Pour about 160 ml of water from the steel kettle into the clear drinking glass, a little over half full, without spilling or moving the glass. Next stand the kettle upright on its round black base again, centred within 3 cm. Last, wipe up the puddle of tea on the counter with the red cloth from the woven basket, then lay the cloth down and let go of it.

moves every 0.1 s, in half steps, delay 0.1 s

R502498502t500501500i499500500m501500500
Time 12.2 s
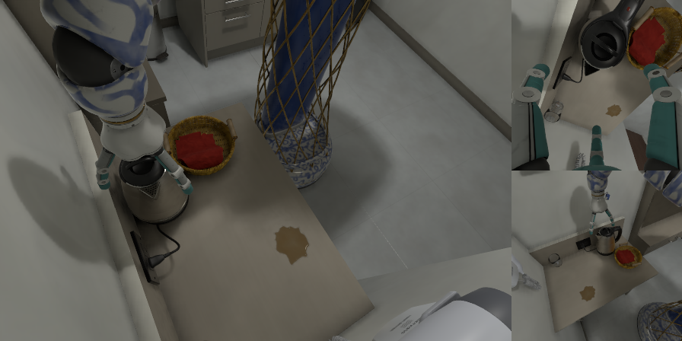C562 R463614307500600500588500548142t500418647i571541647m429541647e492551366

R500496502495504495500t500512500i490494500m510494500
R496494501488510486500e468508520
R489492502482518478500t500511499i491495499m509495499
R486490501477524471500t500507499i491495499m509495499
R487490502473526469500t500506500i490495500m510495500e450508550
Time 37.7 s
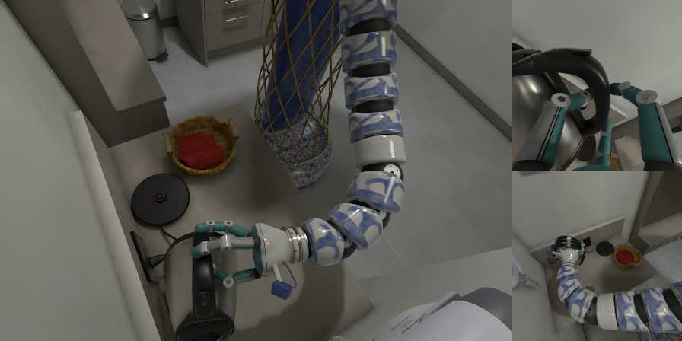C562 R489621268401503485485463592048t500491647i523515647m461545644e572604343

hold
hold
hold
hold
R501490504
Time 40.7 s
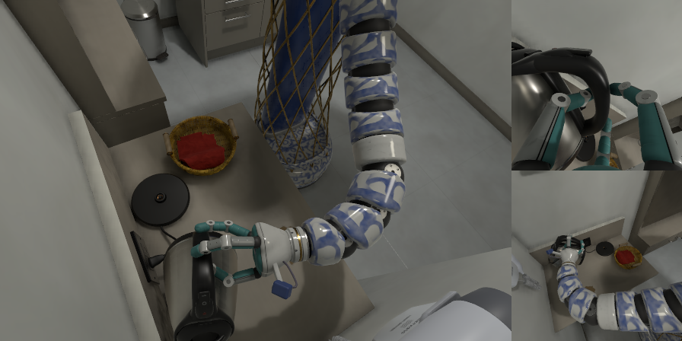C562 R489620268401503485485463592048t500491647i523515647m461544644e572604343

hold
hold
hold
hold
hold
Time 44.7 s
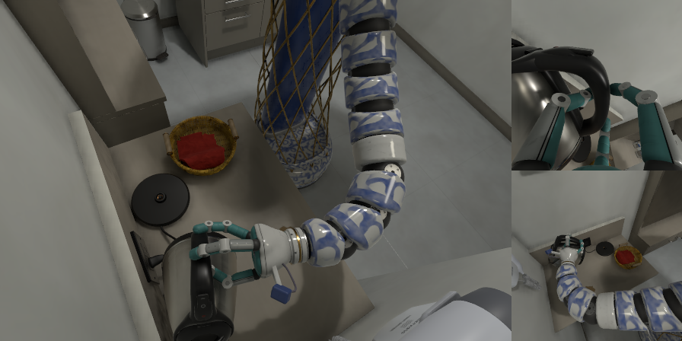C562 R488620267401503485485458589048t500491647i523516647m460542645e571603343

R498488500506500503500
R498488500
R500488502502500500500
hold
hold
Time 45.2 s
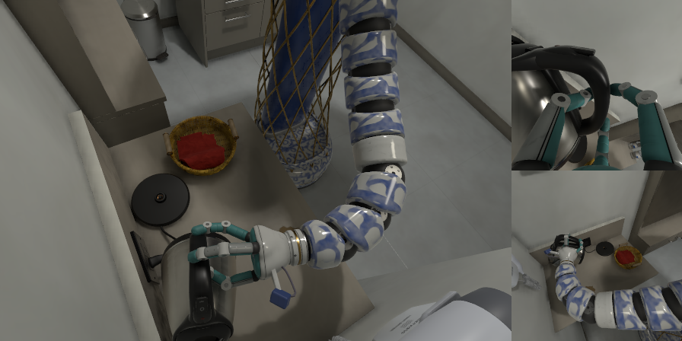C562 R488619267401503485485453587047t500491647i522516647m460541645e571602342

R502492502
hold
hold
hold
R501492504
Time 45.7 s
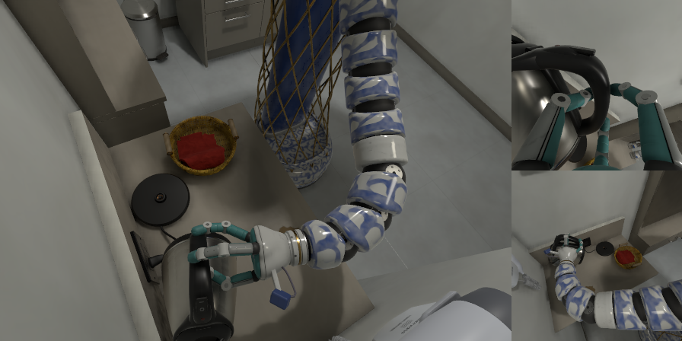C562 R488619266401504485485453587047t500491647i522516647m460541645e571602342

hold
hold
hold
hold
hold
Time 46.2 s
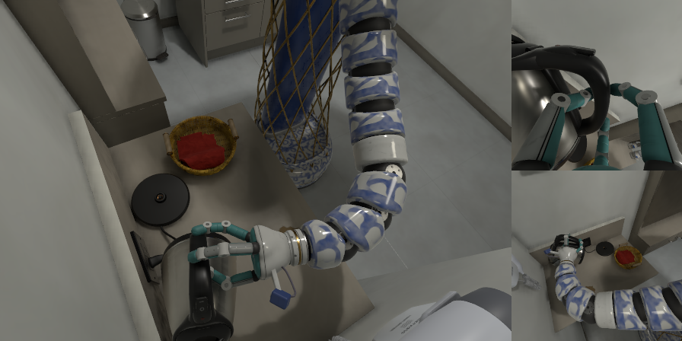C562 R488619266401504485485453587047t500491647i522516647m460541645e571602342

hold
hold
hold
hold
hold
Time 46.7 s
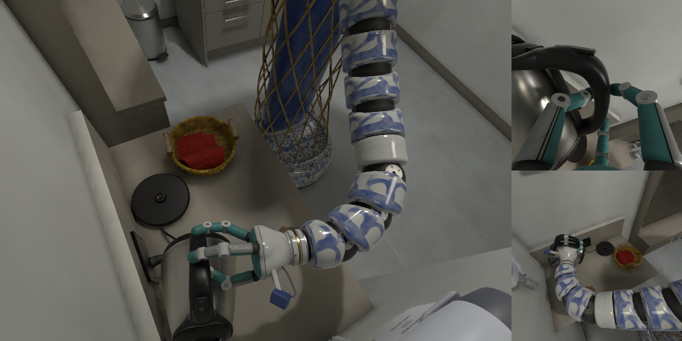C562 R488619266401504485485453587047t500491647i522516647m460541645e571602342

hold
hold
hold
hold
hold
